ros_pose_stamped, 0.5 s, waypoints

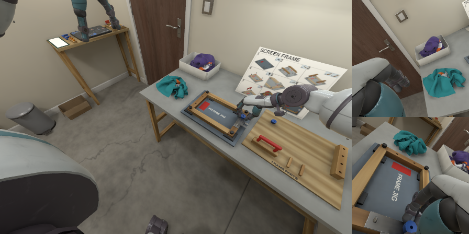R 754 -103 65, 0 0 -100, 45 90 -1, 16, tips 21 40 153, 34 76 154, 9 76 154. L 541 517 446, 0 0 -100, -100 0 0, 119, tips 21 13 152, 30 -130 154, 6 -130 154. Base. Camera 198 34 600, 55 29 -78, 46 -89 0
right_pose: {position: {x: 0.7542, y: -0.1033, z: 0.0653}, orientation: {x: -0.229, y: -0.973, z: 0.002, w: 0.001}}
right_gripper: {position: 0.0160}
right_thumb: {thumb_x: 0.0210, thumb_y: 0.0395, thumb_z: 0.1528}
right_index: {index_x: 0.0341, index_y: 0.0755, index_z: 0.1544}
right_middle: {middle_x: 0.0087, middle_y: 0.0764, middle_z: 0.1538}
left_pose: {position: {x: 0.5412, y: 0.5165, z: 0.4456}, orientation: {x: 0.707, y: -0.707, z: 0.001, w: 0.000}}
left_gripper: {position: 0.1190}
left_thumb: {thumb_x: 0.0214, thumb_y: 0.0135, thumb_z: 0.1519}
left_index: {index_x: 0.0299, index_y: -0.1296, index_z: 0.1536}
left_middle: {middle_x: 0.0057, middle_y: -0.1301, middle_z: 0.1545}
base: {forward: 0.0000, left: 0.0000, turn_left: 0.000}

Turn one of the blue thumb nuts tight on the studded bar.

right_pose: {position: {x: 0.7547, y: -0.1021, z: 0.0660}, orientation: {x: -0.471, y: -0.882, z: 0.001, w: -0.001}}
right_gripper: {position: 0.0012}
right_thumb: {thumb_x: 0.0231, thumb_y: 0.0510, thumb_z: 0.1492}
right_index: {index_x: 0.0329, index_y: 0.0695, index_z: 0.1526}
right_middle: {middle_x: 0.0082, middle_y: 0.0715, middle_z: 0.1514}
left_pose: {position: {x: 0.5408, y: 0.5172, z: 0.4455}, orientation: {x: 0.707, y: -0.707, z: 0.000, w: 0.000}}
base: {forward: 0.0000, left: 0.0002, turn_left: 0.000}
